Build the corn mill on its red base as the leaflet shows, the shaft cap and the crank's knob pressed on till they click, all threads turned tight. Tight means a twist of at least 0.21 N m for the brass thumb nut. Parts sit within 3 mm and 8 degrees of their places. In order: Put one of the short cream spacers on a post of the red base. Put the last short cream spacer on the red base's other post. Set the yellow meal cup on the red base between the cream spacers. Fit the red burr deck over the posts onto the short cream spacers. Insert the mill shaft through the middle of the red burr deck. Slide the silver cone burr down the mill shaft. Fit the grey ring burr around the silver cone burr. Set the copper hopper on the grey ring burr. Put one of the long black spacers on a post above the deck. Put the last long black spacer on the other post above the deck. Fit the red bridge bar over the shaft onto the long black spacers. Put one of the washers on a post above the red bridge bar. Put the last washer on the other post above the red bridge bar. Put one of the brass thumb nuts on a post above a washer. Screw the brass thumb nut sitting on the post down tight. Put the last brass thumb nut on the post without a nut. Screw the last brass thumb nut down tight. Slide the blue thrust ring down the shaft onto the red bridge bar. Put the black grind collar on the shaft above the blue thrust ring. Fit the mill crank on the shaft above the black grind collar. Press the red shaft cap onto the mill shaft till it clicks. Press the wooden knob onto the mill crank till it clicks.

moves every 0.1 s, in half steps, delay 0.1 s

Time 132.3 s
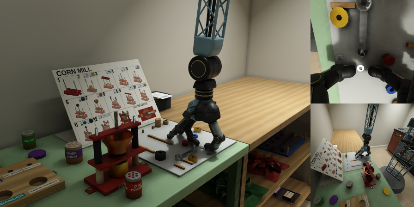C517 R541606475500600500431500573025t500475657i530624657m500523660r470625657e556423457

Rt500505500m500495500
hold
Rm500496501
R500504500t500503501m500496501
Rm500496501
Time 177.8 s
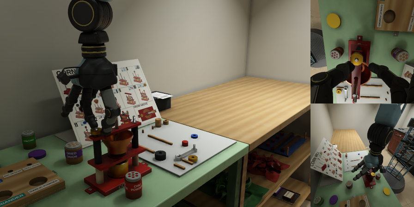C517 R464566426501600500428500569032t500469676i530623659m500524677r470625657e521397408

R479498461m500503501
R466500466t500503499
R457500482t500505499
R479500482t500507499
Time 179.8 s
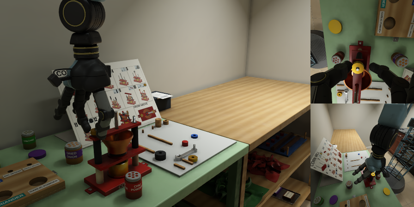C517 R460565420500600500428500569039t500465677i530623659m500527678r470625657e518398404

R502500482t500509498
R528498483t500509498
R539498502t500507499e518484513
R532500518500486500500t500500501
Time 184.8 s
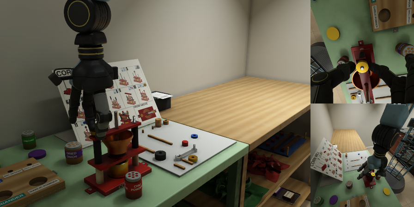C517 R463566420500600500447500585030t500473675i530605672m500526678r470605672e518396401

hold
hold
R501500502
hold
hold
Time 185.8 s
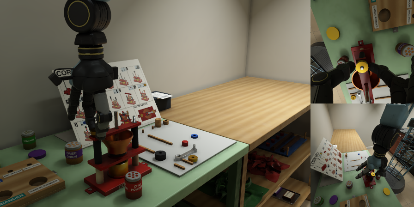C517 R463566420500600500447500585030t500471676i530619662m500524678r470619662e518396401

Rt500508498i500499500m500489496r500499501
Rt500520493i500493506m500472487r500493506
Rt500532486i500492506m500456474
Rt500534483i500492506m500451469r500492506
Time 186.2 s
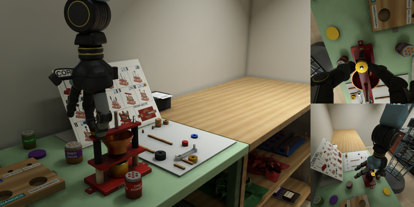C517 R463566420500600500447500585024t500474675i530621659m500521677r470622659e518396401

R499498498500492500500t500535483i500492506m500450469r500492506
R499498498500474500500i500492505r500492506
R499498498500458500500t500533484i500492505r500492505
R497498499500452500500i500492505r500492505
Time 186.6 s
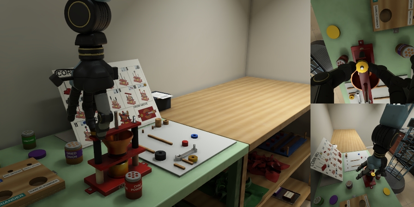C517 R464566420500600500442500581022t500476675i530611667m500521677r470612667e518396402

R493498494500450500500i500492505r500492505
R493498492500450500500i500492504m500452470r500492505
R494498489500450500500t500530485i500491504m500454472r500493503
R493498488498450501500
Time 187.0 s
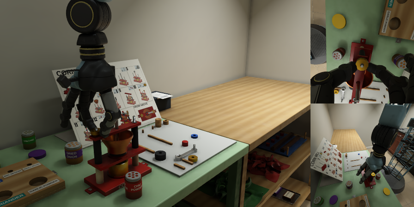C517 R464566421500600501419500558019t500477674i530601673m500519676r470602673e520397406

R495498487498458501500t500529486i500496502m500455473r500497501e512504526
R495498487498474501500r500497501e509502518
R498498488e502502506
hold
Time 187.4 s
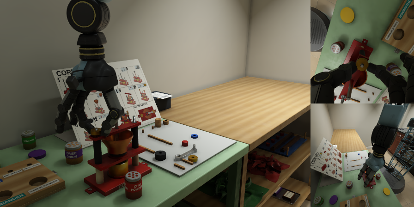C517 R464566421500600501406500535019t500477674i530595676m500519677r470597675e522397410

hold
R497498486500518500500
R497498486500538500500
R497498486498548501500
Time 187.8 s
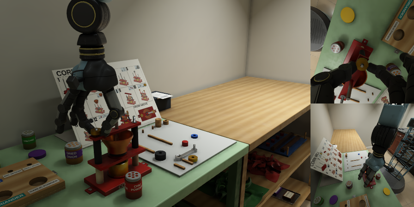C517 R464566421500600501408499538018t500477674i530595676m500519676r470595676e522397409

R494498485498548501500m500457474
R493498486498550501500t500527487m500458475
R492496484500550500500t500526488m500460477
R490496485500552500500t500525488m500461478
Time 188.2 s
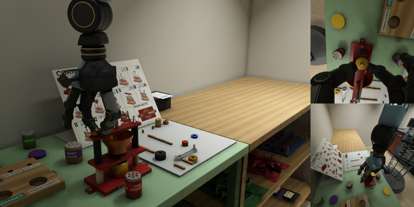C517 R465566422500600501426499567016t500478674i530595676m500517676r470595676e520396405

R488498485498552501500t500525489m500462479
R486496486498552501500t500524489m500463479
R487498488498548501500m500463479e490500480
R488498490500534500500t500524489m500462479e493500488
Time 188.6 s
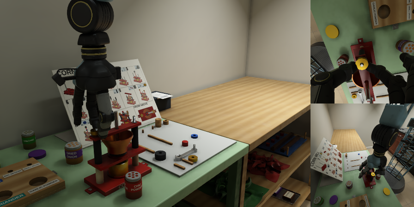C517 R465566421500600500452500588018t500478674i530595676m500519677r470595676e518396400

Rt500523490m500462479e497502497
Rt500524489m500459477
hold
hold
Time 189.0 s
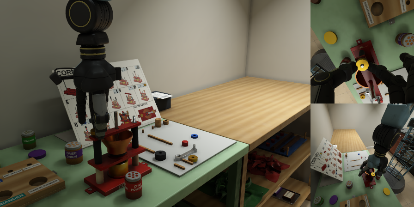C517 R465566420500600501464499593020t500477674i530595676m500521678r470595676e517395398

hold
hold
hold
hold
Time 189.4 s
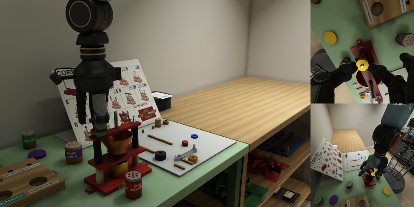C517 R465566420500600501464499593020t500477674i530595676m500521678r470595676e517395398

hold
Rt500523490m500460478
hold
hold
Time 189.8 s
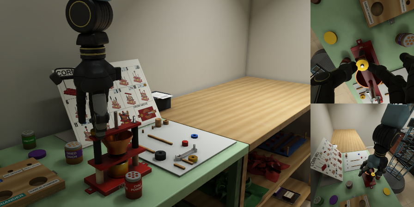C517 R465566420500600501464499593020t500477674i530595676m500521678r470595676e517395398

hold
hold
hold
hold
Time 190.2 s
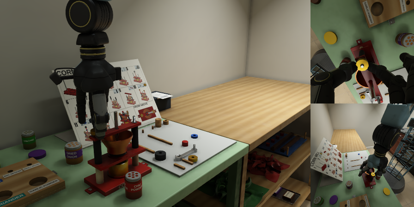C517 R465566420500600501464499593020t500477674i530595676m500521678r470595676e517395399

hold
hold
hold
hold
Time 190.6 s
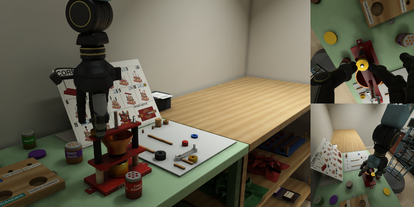C517 R465566420500600501464499593020t500477674i530595676m500521678r470595676e517396399

hold
hold
hold
hold
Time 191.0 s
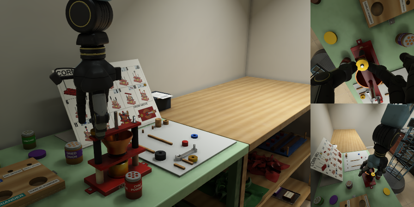C517 R465566420500600501464499593020t500477674i530595676m500521678r470595676e517396399

hold
hold
hold
hold
hold
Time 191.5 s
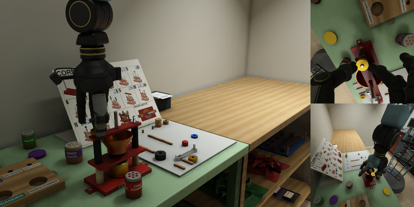C517 R465566420500600501464499593020t500477674i530595676m500521678r470595676e517396399

hold
hold
hold
hold
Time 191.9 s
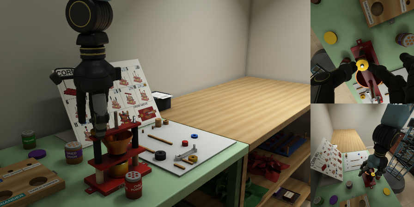C517 R465566420500600501464499593020t500477674i530595676m500521678r470595676e517396399

hold
hold
hold
hold
hold
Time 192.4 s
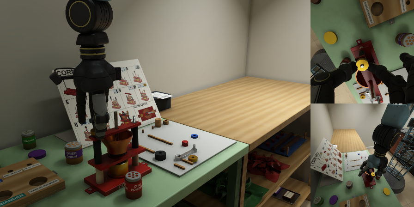C517 R465566420500600501464499593020t500477674i530595676m500521678r470595676e517396399

hold
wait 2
Rt500513495m500477490
Rt500501500m500498500
Rt500499500m500501500
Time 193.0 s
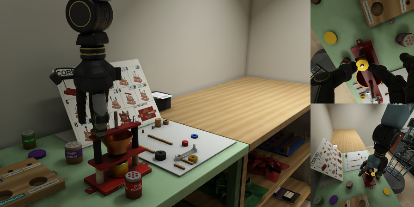C517 R465566420500600501465499593020t500477674i530595676m500521678r470595676e517396399

hold
Rt500500499m500500499
Rt500500499m500499499
Rt500497499m500502499
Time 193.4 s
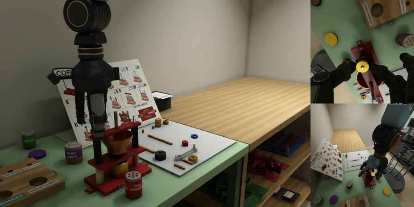C517 R464566420500600501465500594027t500474675i530595676m500524679r470595676e517396399

Rt500491500i500514493m500508499r500514493
Rt500489501i500520489m500509500r500517491
R500500500t500493501m500505500r500516490
Rt500499501i500515489r500515489
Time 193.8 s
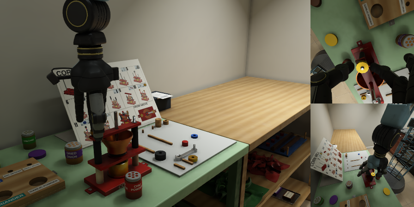C517 R463566420500600500466500594040t500468675i530606670m500531678r470606670e517396399

Ri500512491r500512491
R500488500i500509493
R500466500r500505496
R508442504500502500500
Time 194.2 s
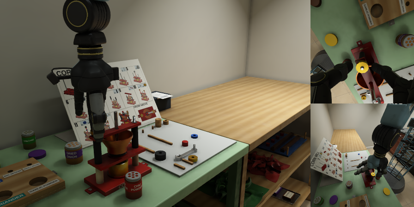C517 R463565420500600500466500594043t500466676i530623658m500532678r470621660e517396399

R522426509500508500500i500501499r500502498
R544430520500518500500
R570450534500530500500
R591484543497538499500
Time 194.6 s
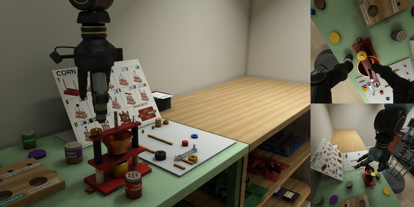C517 R467552421500600501471499596043t500466676i530624657m500532678r470624657e524385397

R597518547497542499500
R595544544499542498500
R590560541500540500500
R587568538500536500500
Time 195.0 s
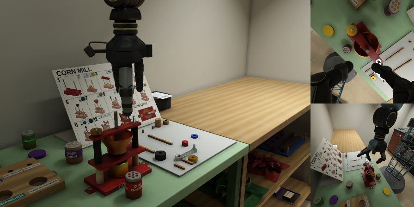C517 R486554430500600500499500600043t500466676i530625657m500532678r470624657e530381402

R586570541500536500500
R584570541502536499500
R585570539500536500500
R584570537500536500500
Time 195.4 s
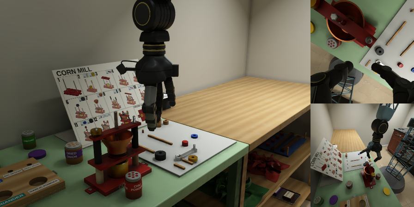C517 R503567438500600500524500597043t500466676i530625657m500532678r470624657e531389413

R586570541500536500500
R582570538500534500500
R577568535500532500500
R564562529500528500500
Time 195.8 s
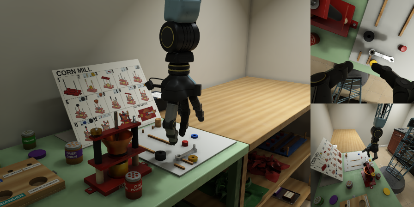C517 R520582445500600500548500588043t500466676i530625657m500532678r470624657e535399428

R544554520502520499500
R523540511502510499500
hold
hold
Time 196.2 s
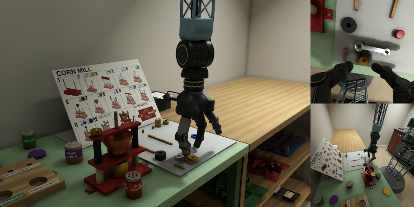C517 R529593450500600500560500580043t500466676i530625657m500532678r470624657e538409438

hold
hold
R500518500
R500534500
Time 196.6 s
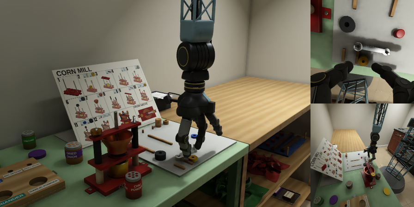C517 R530593450500600500560500580043t500466676i530625657m500532678r470624657e538409438

R500540500
R498532501
R500518500
hold
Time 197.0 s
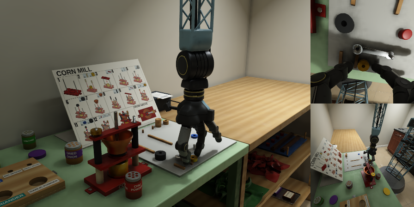C517 R530600450500600500560500580043t500466676i530625657m500532678r470624657e536415441

hold
hold
Rt500503500m500497500
Rt500504500m500496500
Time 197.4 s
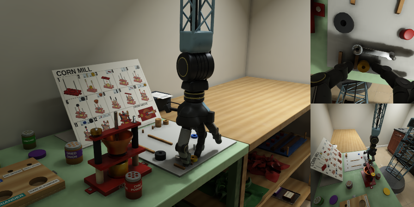C517 R530600450500600500560500580042t500467676i530625657m500532678r470624657e537416441

hold
Rt500504500m500496500
Rt500504500m500496500
Rt500504500
Rt500504500m500501500
Rt500502499m500496499r500500501
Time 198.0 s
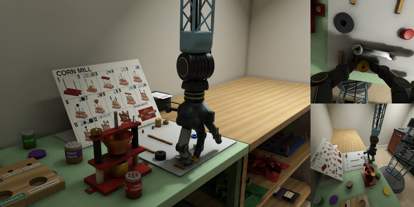C517 R530600450500600500560500580033t500471676i530625657m500527678r470624657e537416441

Rt500507498i500495505m500487497r500496503
Rt500512496i500493506m500479493r500493506
R500492500t500513496i500493506m500479493r500492506
R497472499500498500500t500514496i500492506m500480493r500492506
R488456496500486500500i500492506r500492506
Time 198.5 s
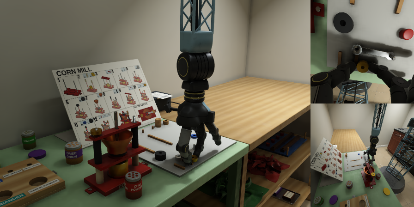C517 R530600450500600500560500580024t500475674i530619662m500522676r470618662e537416441

R474444493500468500500t500508498i500492506m500490497r500492505
R463442492500450500500t500506499i500492505m500494499r500492505
R457448493500442500500t500492504i500513489m500512507r500514490
R471470496500460500500t500495504m500509506
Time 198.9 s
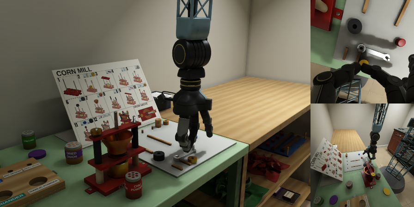C517 R525590449500600500543500590000t500485672i530609669m500506672r470608669e537406436

Rt500498503m500505505
R500500500m500498502
Rt500504501m500496501
R500500500500500500500t500504500m500495500
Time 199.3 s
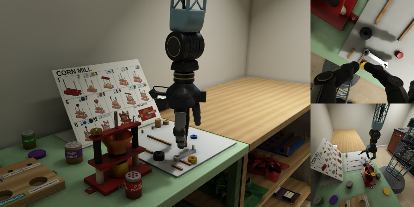C517 R522586449500600500527500596009t500482676i530624657m500513678r470624657e536403433

R500500500t500505500m500495499
Rt500501500m500502500
R504494500500494500500t500496500m500508500
R511488500500486500500t500492500m500511500
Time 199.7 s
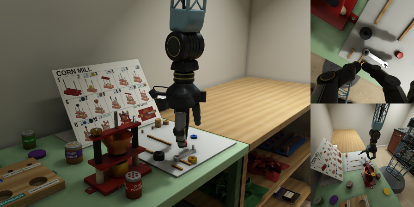C517 R522586449500600500527500596000t500486676i530624657m500509678r470624657e536403433

R519494499500476500500t500490500m500512500
R525508499500466500500t500489500m500512500
R528524500500460500500t500488500m500512500
R526530501500462500500
